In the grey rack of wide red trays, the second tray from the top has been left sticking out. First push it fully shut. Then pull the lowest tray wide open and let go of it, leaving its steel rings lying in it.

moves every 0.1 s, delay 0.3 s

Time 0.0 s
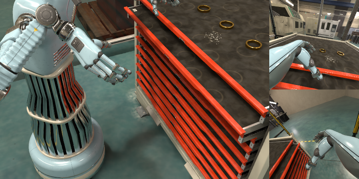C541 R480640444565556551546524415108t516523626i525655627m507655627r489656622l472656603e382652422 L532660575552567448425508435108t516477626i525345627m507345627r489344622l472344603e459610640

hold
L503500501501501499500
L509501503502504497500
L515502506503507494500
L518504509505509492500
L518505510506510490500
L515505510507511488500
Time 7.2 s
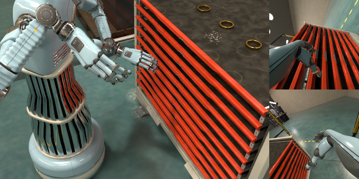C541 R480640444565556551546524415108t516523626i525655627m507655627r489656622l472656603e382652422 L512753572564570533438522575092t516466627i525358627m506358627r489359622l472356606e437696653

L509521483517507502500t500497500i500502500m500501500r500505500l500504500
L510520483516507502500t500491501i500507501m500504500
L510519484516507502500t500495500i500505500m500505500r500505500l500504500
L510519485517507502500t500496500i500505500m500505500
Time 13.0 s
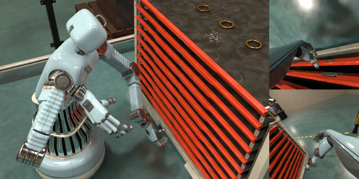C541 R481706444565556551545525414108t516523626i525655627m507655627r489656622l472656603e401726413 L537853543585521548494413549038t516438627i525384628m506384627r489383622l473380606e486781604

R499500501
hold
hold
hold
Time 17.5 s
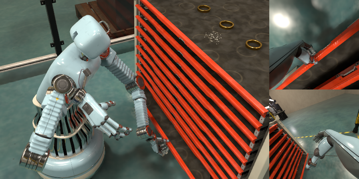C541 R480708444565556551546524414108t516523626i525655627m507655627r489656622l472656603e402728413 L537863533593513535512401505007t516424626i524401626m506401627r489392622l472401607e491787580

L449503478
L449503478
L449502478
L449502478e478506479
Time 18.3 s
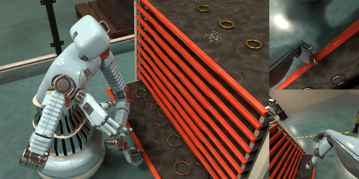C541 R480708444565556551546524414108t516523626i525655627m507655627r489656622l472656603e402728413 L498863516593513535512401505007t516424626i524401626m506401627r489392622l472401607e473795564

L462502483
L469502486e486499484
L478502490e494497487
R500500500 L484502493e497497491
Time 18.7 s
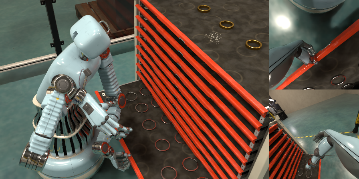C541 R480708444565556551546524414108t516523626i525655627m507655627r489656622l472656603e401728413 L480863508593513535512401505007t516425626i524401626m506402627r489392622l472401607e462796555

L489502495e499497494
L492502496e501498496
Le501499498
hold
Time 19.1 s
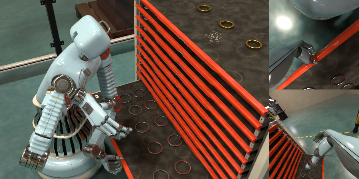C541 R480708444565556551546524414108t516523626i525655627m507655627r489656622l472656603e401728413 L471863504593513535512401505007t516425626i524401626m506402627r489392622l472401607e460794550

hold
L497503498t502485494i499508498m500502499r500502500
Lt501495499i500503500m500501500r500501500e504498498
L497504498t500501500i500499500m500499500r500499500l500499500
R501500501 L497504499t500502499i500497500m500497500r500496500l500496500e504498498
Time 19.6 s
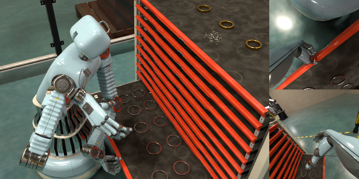C541 R480708444565556551546524414108t516523626i525655627m507655627r489656622l472656603e402728413 L471863504593513535512401505007t516425626i524402626m506402627r489392622l472401607e460794549

Lt499502501i500494500m500494500r500494500l500494500e504498499
R500500500 L498502499t500511500i500483500m500486500r500487500l500485501
L499502499t500511499i500483500m500485499r500492500l501487500
Lt501506498i500490501m500487500r500498500l500487499
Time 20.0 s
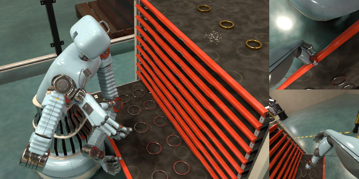C541 R480708444565556551546524414108t516523626i525655627m507655627r489656622l472656603e402728413 L470864503593514534513401505014t516430627i524399626m506399627r489390623l472398607e462793548

L500501500t501500500m500495500
L499501499t500498501i501501500
L496501495500500499500t500502499i501501500m500501500l500499500
L493500489501499498500t500497498i500501500m500502500r500501500l500501500
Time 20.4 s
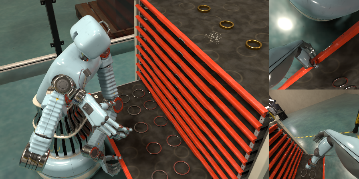C541 R480708444565556551546524414108t516523626i525655627m507655627r489656622l472656603e401728413 L470865503593515534514401505040t516440626i524383627m507383627r489382623l473382607e462793547

L490496482499500500500t500501499i500497500m500498500r500498500l500498500
L489492479496502502500t500503500i500494500m500495500r500495500l500495500
L494487484494503503500i500495500
L499482491491504504500t500506500i500496500m500495500r500495500l500495500
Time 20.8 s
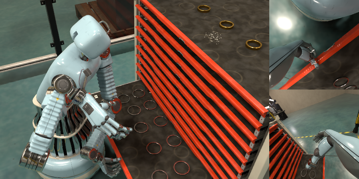C541 R480708444565556551546524414108t516523626i525655627m507655627r489656622l472656603e402728413 L468865500593513535512401505039t516439627i525384627m507384627r489383623l472380606e457791542

L501476494490505505500t500505500i500497500m500496500r500496500l500496500
L500470492489505505500t500506500i500495500m500495500r500495500l500495500
L498467489489504504500
L496466488490504504500t500506500i500495500m500496500r500496500l500496500
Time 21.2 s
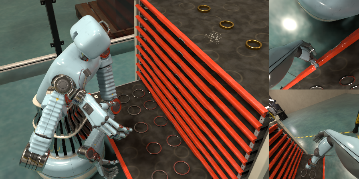C541 R480709444565556551546524414108t516523626i525655627m507655627r489656622l472656603e402728413 L466859493593522528518403515049t516443627i525378627m507378627r489377623l472374606e464792546

L495467488492504503500t500505500m500496500r500496500l500497500
L495470488493503502500t500506500i500495500m500495500r500495500l500496500
L496477490495502501500t500505500m500496500l500496500
L497483494497502501500
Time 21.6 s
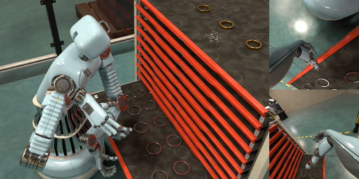C541 R480708444565556551546524415108t516523626i525655627m507655627r489656622l472656603e402728413 L465845488593533517527408529060t516448628i525372627m507372627r489372623l472369606e470792550

L498491497498501500500
L500497499
hold
hold
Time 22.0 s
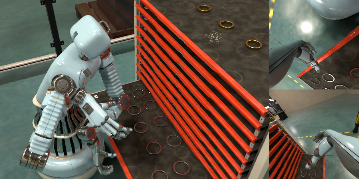C541 R480708444565556551546524414108t516523626i525655627m507655627r489656622l472656603e402728413 L463836483593536511530411535069t516454628i525368627m507368627r489368623l472364606e472791549

hold
hold
hold
hold
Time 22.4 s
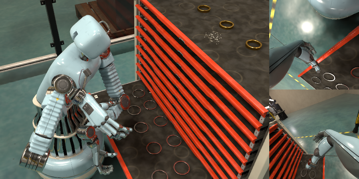C541 R480709444565556551546524414108t516523626i525655627m507655627r489656622l472656603e402728413 L463835483593536511530411535070t516454628i525368627m507368627r489368623l472364606e472791549

hold
hold
hold
hold
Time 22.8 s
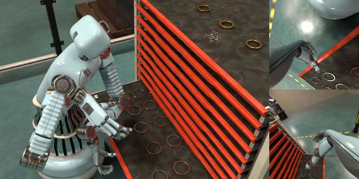C541 R480709444565556551546524414108t516523626i525655627m507655627r489656622l472656603e402728413 L463835483593536511530411535070t516454628i525368627m507368627r489368623l472364606e472791549

done
